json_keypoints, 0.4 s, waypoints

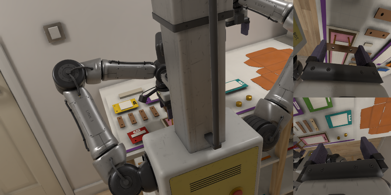R 402 -372 273, 0 0 -100, 0 -100 0, 94. L 290 -9 88, 0 0 -100, 100 0 0, 79. Base. Camera -511 232 684, 83 -17 -53, -30 -94 -16
{"right": {"points": [402.1, -372.1, 392.8, 402.1, -315.1, 272.8, 402.1, -429.1, 272.8]}, "left": {"points": [290.5, -9.4, 208.0, 339.8, -9.3, 87.8, 240.4, -9.2, 88.2]}, "base": [0.0, 0.0, 0.000]}

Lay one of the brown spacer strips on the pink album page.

{"right": {"points": [402.2, -372.1, 392.8, 402.1, -315.2, 272.8, 402.2, -429.2, 272.8]}, "left": {"points": [290.0, -8.9, 188.8, 335.1, -9.3, 68.9, 245.5, -9.1, 68.7]}}
